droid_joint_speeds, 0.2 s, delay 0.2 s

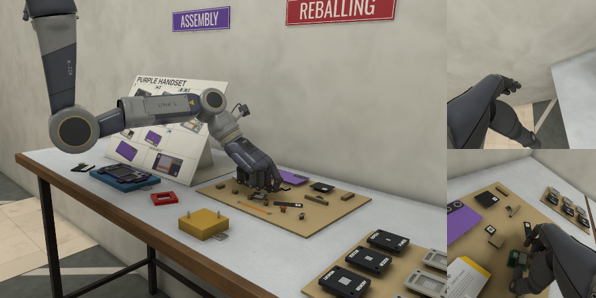R joints 42 9 -2 83 -31 -69 73, 354 -543 19, 17 -4 -98, -25 -97 0, 27, tips 16 18 106, 16 76 108, 6 44 74, -10 40 66, -22 39 59. L joints 61 91 -54 101 75 -96 35, 493 278 446, 0 0 -100, -100 0 0, 96, tips 15 12 123, 21 -106 124, 4 -106 125, -13 -107 122, -28 -104 102. Torso joints 670. Base. Camera -424 -785 335, 89 38 -25, 40 -92 1

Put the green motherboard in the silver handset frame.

[0.00, 0.00, 0.00, -0.05, -0.01, 0.05, 0.03, 0.72, 0.000, 0.000, 0.000, 0.000, 0.000, 0.000, 0.000, 0.000, 0.000, 0.000, 0.000, 0.000, 0.000, 0.000, 0.000, 0.00, 0.00, 0.00, 0.00, 0.00, 0.00, 0.00, 0.00, 0.000, 0.000, 0.000, 0.000, 0.000, 0.000, 0.000, 0.000, 0.000, 0.000, 0.000, 0.000, 0.000, 0.000, 0.000, 0.000, 0.000, 0.000, 0.00]
